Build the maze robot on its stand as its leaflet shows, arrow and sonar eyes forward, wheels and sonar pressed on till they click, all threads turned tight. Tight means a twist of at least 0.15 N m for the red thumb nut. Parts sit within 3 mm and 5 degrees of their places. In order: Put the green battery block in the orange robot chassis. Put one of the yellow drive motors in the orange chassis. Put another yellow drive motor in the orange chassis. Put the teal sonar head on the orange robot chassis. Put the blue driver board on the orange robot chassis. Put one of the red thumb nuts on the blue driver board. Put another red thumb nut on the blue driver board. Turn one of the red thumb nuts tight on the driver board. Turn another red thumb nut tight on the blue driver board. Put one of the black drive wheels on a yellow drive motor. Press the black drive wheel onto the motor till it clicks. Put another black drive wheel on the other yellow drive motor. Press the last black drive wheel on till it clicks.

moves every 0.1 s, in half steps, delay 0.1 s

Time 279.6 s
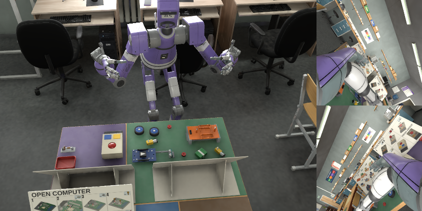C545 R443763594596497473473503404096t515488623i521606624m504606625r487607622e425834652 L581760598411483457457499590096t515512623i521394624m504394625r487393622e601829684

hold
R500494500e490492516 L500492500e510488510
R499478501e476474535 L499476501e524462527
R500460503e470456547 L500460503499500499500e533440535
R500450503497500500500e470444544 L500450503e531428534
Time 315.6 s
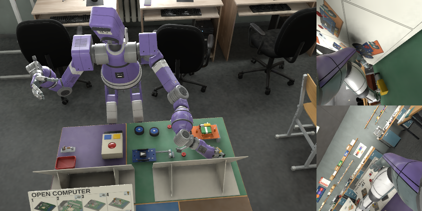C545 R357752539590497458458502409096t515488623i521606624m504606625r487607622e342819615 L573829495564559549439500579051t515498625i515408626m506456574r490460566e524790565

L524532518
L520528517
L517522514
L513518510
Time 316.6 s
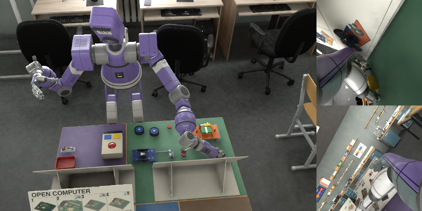C545 R357752539590497458458502409096t515488623i521606624m504606625r487607622e342819615 L579836499564559549439500579051t515498625i515408626m506456574r490460566e526793568

Lt500490500i500511500
Lt500495500i500504500
Lt500495500i500505500r500500499
Lt501485499i501515499m500500497r500500497
Lt501475497i502525497
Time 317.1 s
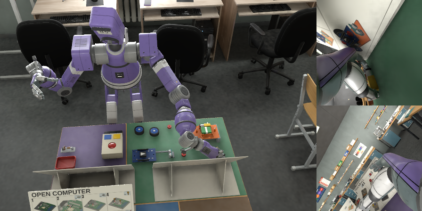C545 R357752539590497458458502409096t515488623i521606624m504606625r487607622e342819615 L579836499564559549439500579040t515491625i515416626m506456573r490460565e526793568

Lm500500497r500500497
Lt502473496i503527495m500500497r500500497
Lm500500497
Lm500500497r500500497
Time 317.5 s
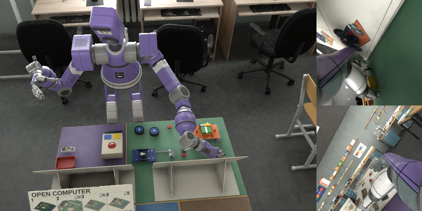C545 R357752539590497458458502409096t515488623i521606624m504606625r487607622e342819615 L579836499564559549439500579038t515490625i515417626m506456569r490460561e526793568

Lm500500497r500500497
hold
Lm500500497r500499498
hold
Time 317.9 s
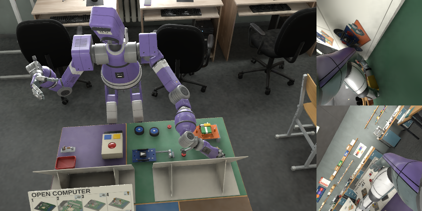C545 R357752539590497458458502409096t515488623i521606624m504606625r487607622e342819615 L579836499564559549439500579038t515490625i515418626m506456566r490459558e526793568

hold
L493490496m500499498r500499499
L487480490
L482470484
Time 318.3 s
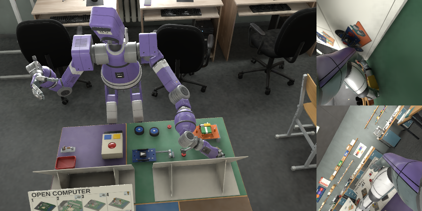C545 R357752539590497458458502409096t515488623i521606624m504606625r487607622e342819615 L577835498564559549439500579039t515490625i515418626m506455563r490458557e526792567

L475464480r499499499
L472464483
L473464490e501486493
L482462504e517490506
